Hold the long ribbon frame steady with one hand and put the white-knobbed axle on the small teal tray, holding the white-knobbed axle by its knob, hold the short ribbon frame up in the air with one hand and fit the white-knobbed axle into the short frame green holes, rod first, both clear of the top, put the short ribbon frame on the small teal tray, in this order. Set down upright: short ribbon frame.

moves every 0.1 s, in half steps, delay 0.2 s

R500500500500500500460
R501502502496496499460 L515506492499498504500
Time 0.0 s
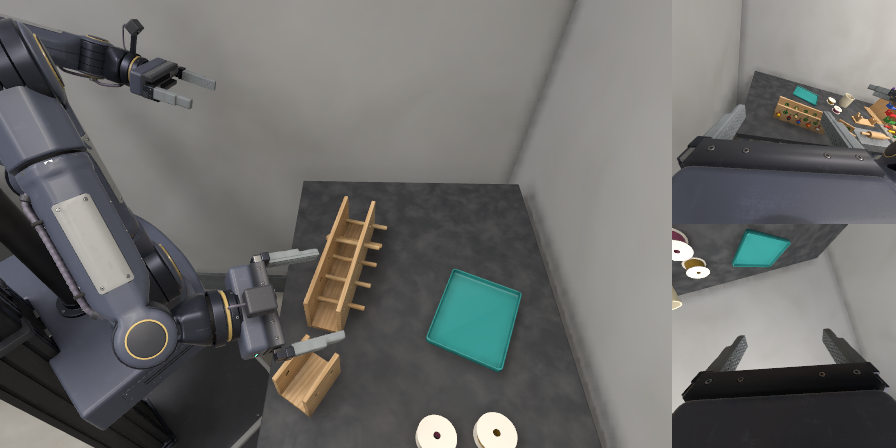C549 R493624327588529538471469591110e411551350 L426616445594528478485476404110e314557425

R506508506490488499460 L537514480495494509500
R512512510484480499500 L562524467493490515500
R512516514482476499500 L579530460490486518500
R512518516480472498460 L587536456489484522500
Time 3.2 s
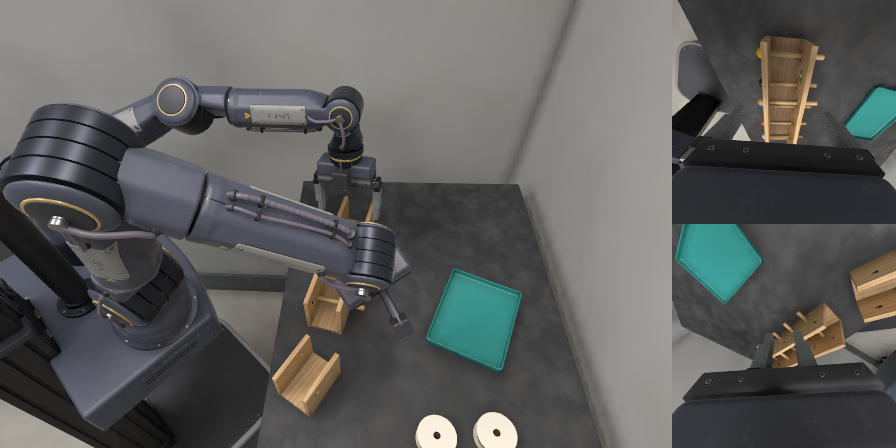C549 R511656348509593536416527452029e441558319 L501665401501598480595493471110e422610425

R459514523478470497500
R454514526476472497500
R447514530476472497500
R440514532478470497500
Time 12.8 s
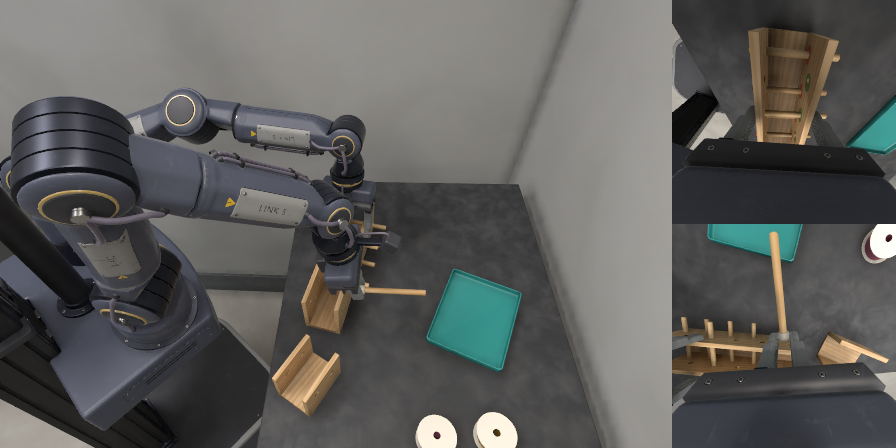C549 R507665352523597501488504401016e442558320 L500678398499598480596495472075e424616425

R610500504499488491500
R606508508498488493500
R600522510497490497500
R581548508497492503500
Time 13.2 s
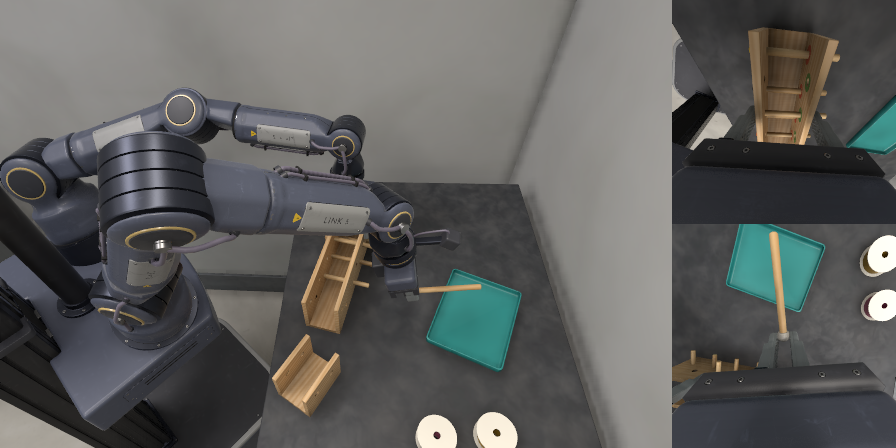C549 R532665351529596502497503400016e458566318 L500678398499598480596495472075e424616425

R561572506496494511500
R530580505497496518500
R507578504499498518500
R498566501499500516500e543556503
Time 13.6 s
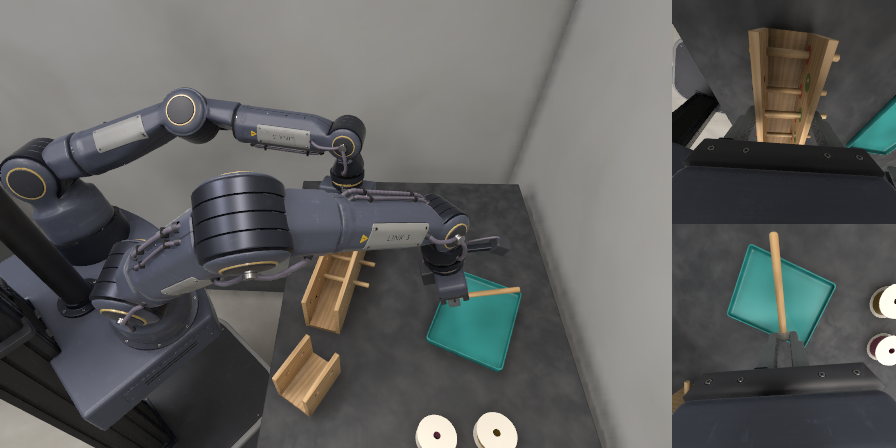C549 R551677352523597502503501400016e479583320 L500678398499598481596495472075e424616425

R498554501498500514500e535550502
R498540501
R498528501499500504500
R496522501
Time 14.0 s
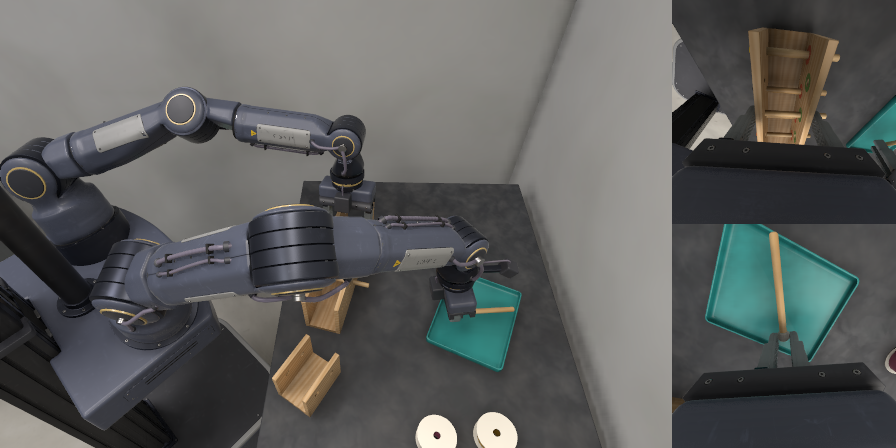C549 R552690353512599501503500400016e485592321 L500678398499598481596495472075e424615425

R498518499499500502510
R498510499500500500506
hold
hold
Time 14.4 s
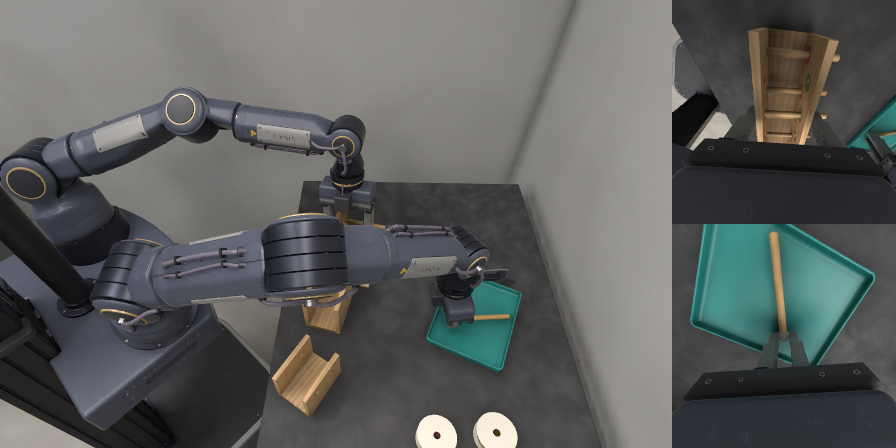C549 R552696353509600500504500400016e487596321 L500678398499598481596495472075e424615425

hold
hold
hold
hold
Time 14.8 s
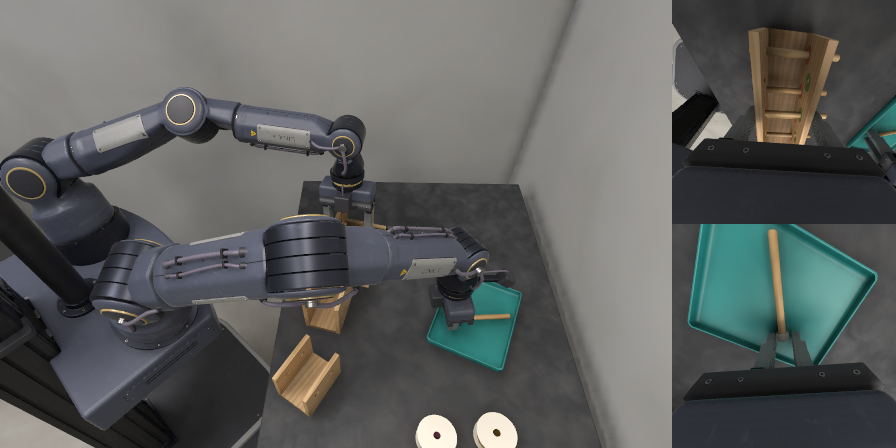C549 R552696353510600500504500400022e487596321 L500678398499598481596495472075e424616425

hold
hold
hold
hold
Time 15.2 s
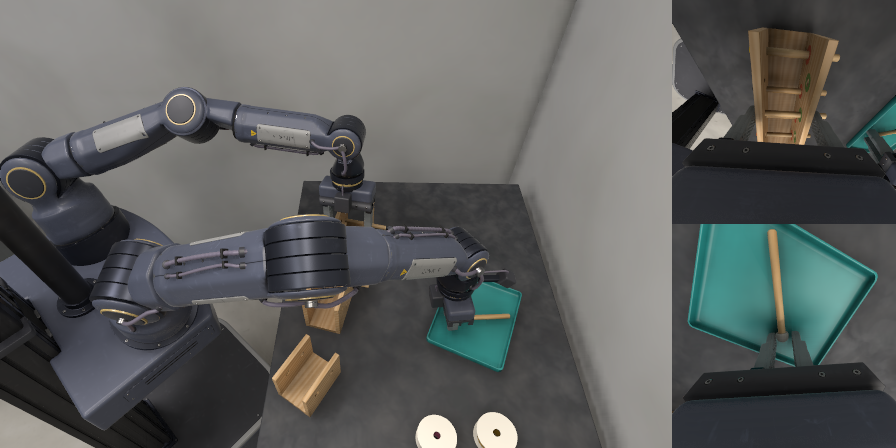C549 R552696353510600500504500400022e487596321 L500678398499598481596495472075e424616425

hold
hold
hold
hold
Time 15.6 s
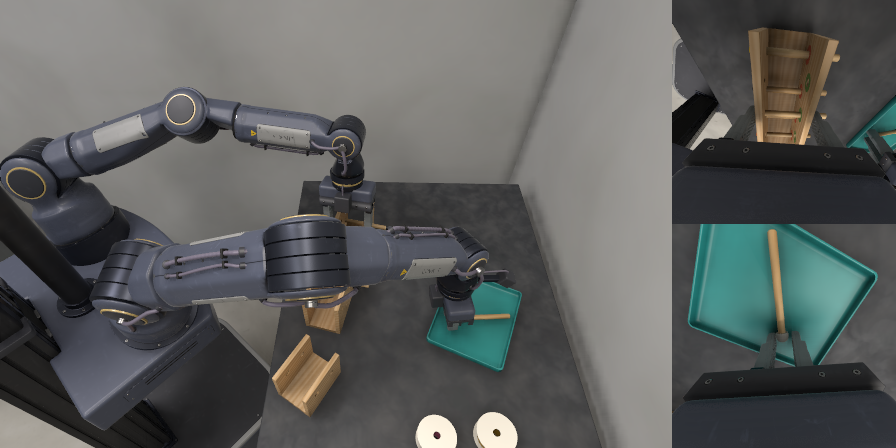C549 R552696353510600500504500400022e487596321 L500678398499598481596495472075e424615425

R494472500500500500510 L501502498499500496534
R492446500 L501498498
R492436500
R492442500
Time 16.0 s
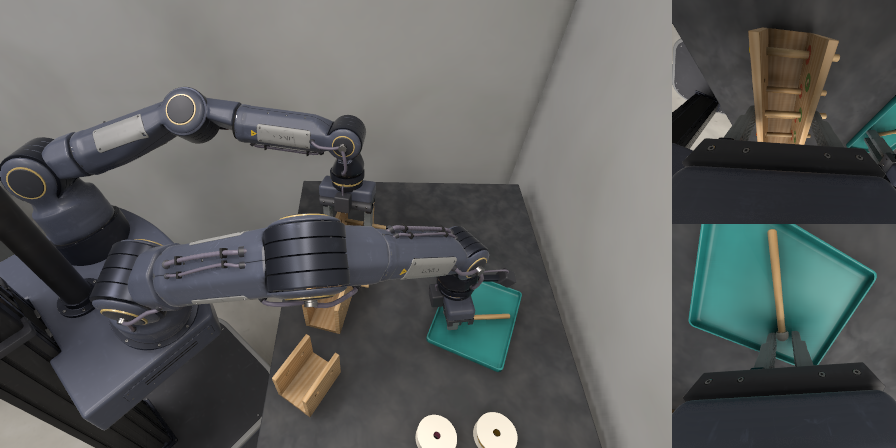C549 R552695353510600500503500400022e487595321 L500678398499598481596495472075e423615425

R494452500
R494468500 L497492503
R496482501 L496470507
L494448513500500500460
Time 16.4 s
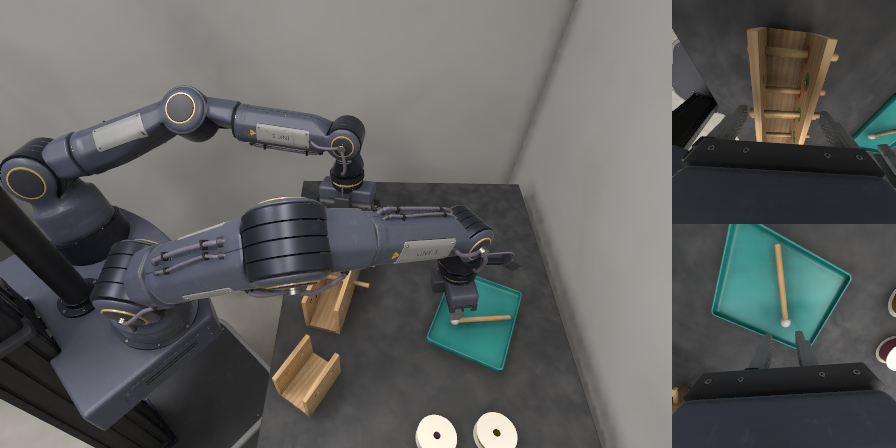C549 R550682353510600500504500400032e482588321 L500678398500598480596494471110e423615425

L486436525502508499460
L474440538506518495460
L464460550508526494460
L458486550510530495460
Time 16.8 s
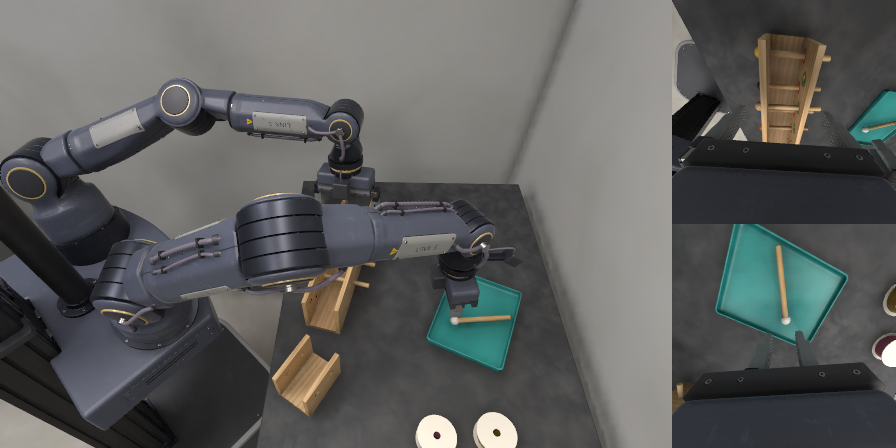C549 R550680353510600500504500400032e482587321 L500669401501598481595494469101e422610427

L455498551512534493460
L455498551512534493500
L455496551512534493500
L455496551512534493500
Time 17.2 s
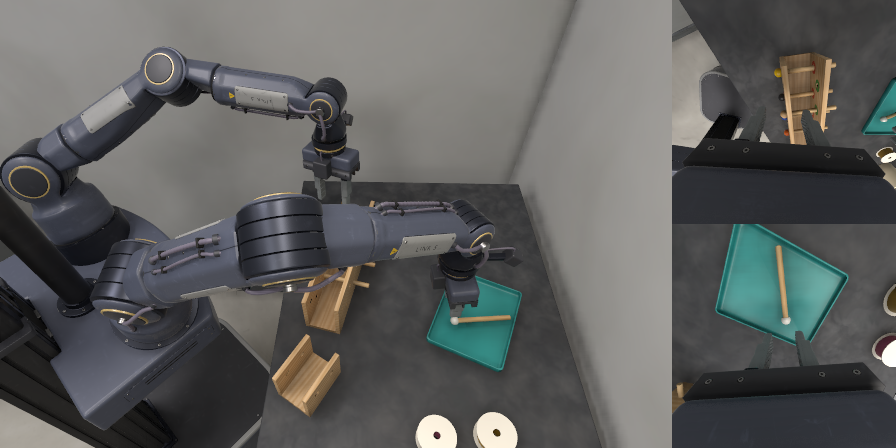C549 R550680353510600500504500400032e482587321 L492664412502599488585492449043e414600439

L457498552512532493500
L457498552512534493500
L458496550512534493500
L458496550512534493500
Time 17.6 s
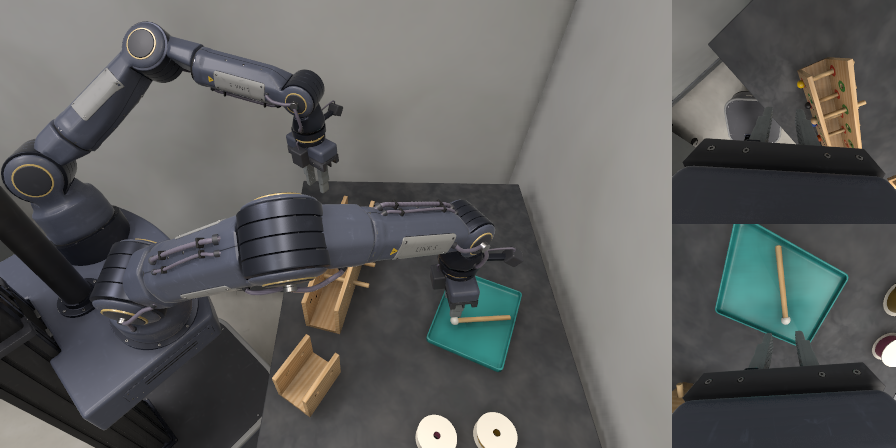C549 R550680353510600500504500400032e482587321 L483664424505600497569494428032e405593449

L458496548512532495500
L458498550512532495500
L458498550512532493500
L458496550512534493500
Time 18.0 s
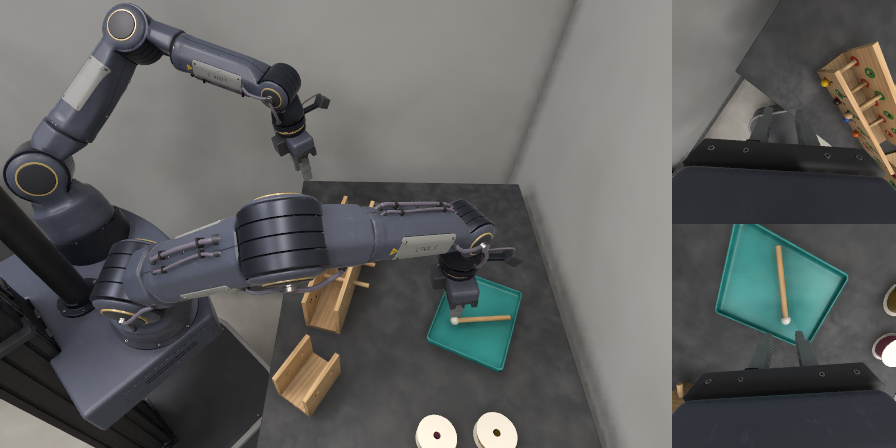C549 R550680353510600500504500400032e482587321 L474664435510599504548499412032e395588457

L458496550511534493500
L459496550511534493500
L459496550512532493500
L458496548512532493500
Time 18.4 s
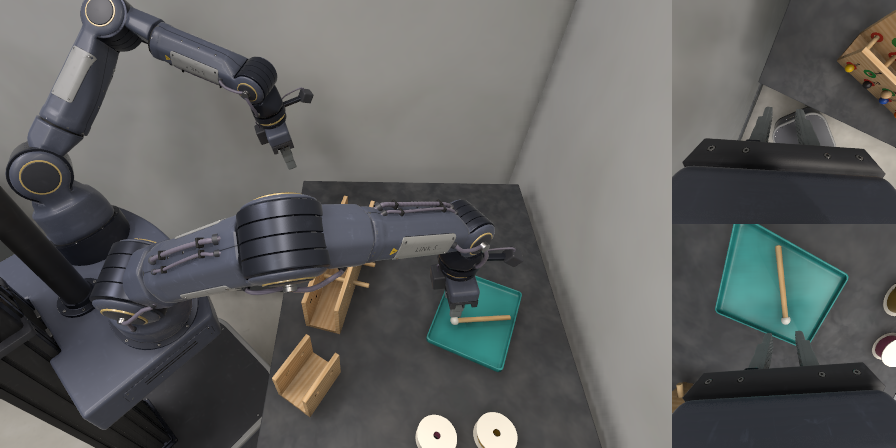C549 R550680353510600500504500400032e482587321 L465663446517598510525505403032e383584464

L459498544510532495500
L464498543510530495500
L467498538510524495500
L471496533508522494500
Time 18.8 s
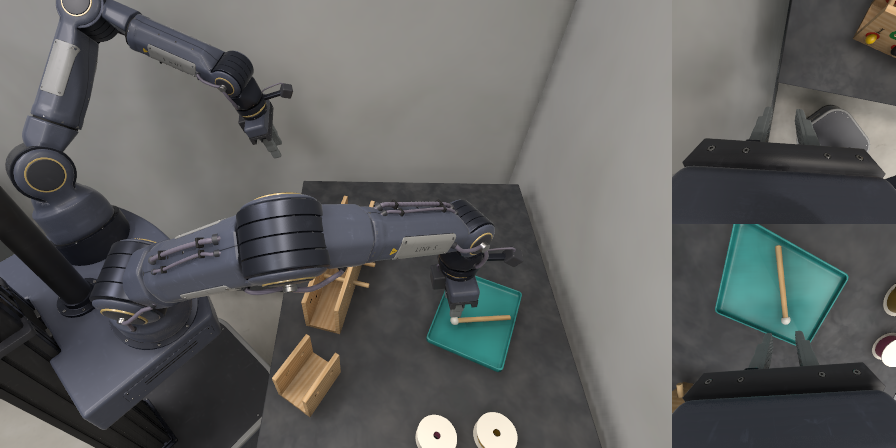C549 R550680353510600500504500400032e482587321 L457663456525596513500513401032e370581469

L475496526507518496500
L479498521505514497500
L483498520505514497500
L484498518505512497500
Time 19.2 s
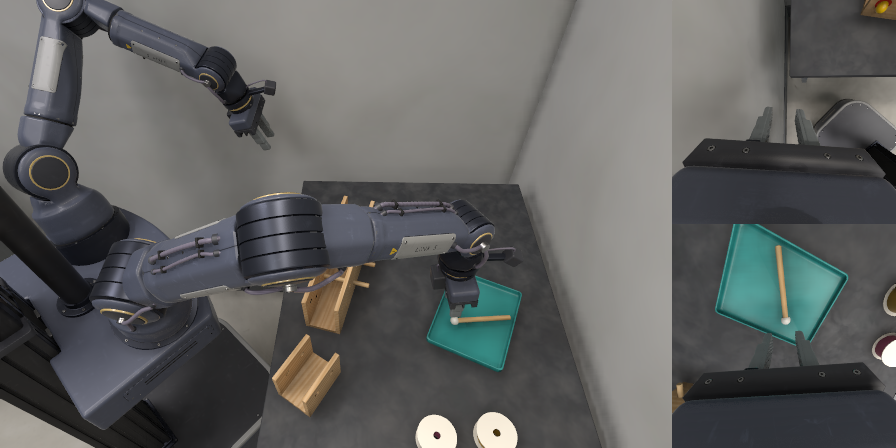C549 R550680353510600500504500400032e482587321 L451662464531594515484520403032e361580472

L488498511502506499500
hold
L498500499
hold
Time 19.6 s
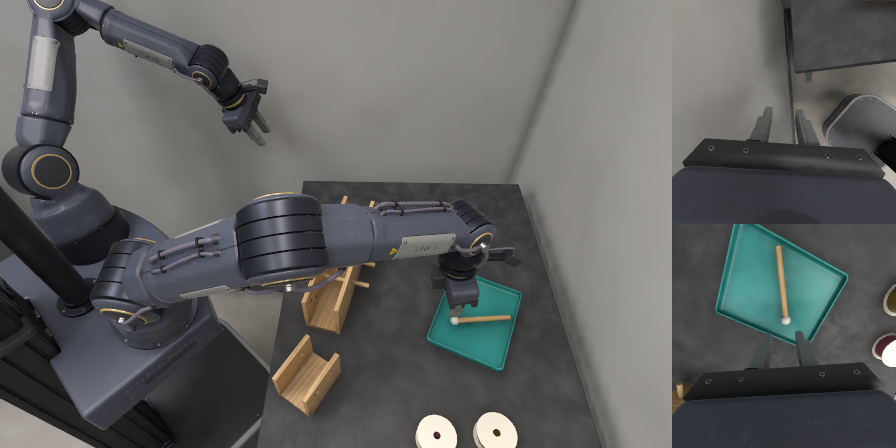C549 R550680353510600500504500400032e482587321 L448662467534593515477524406032e356579473

hold
hold
R503518497501498498500
R506540495
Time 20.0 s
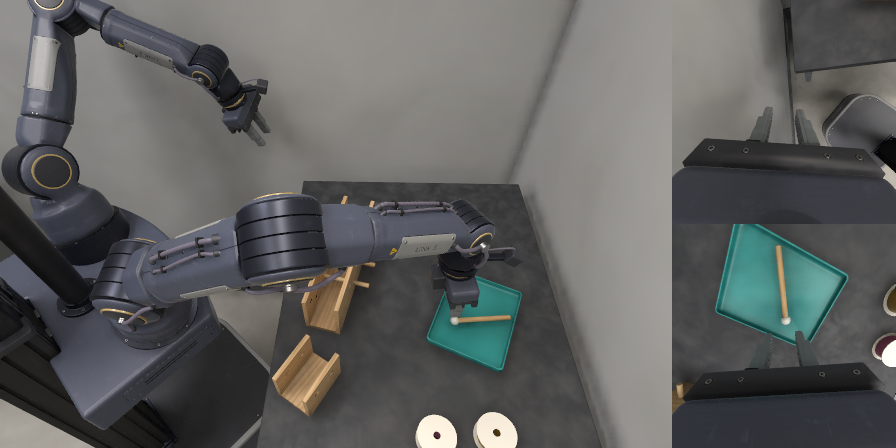C549 R550680353510600500504500400032e482587321 L448662467534593515477523406032e357579473

R508548494501498498500
R507540496501498498500e516530495
R503532497
R501526498
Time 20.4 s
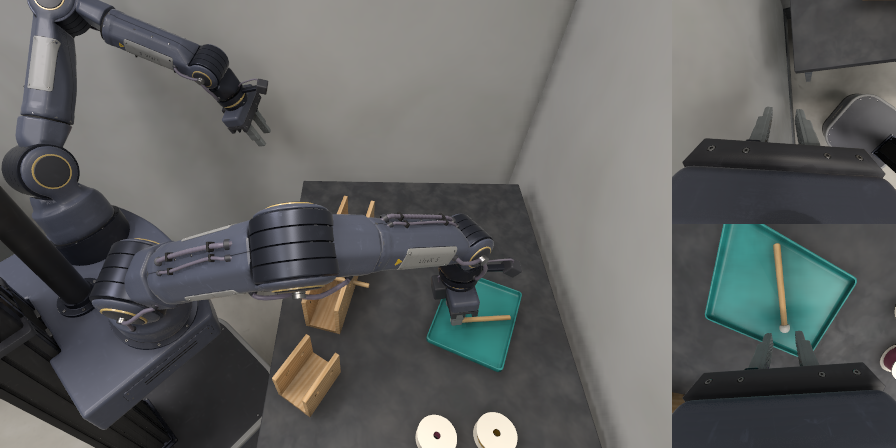C549 R552689352511599501505500400032e484591321 L448662467534593515477523406032e357579473

R502522501
R500522500500498500500
R498512499
R498502499
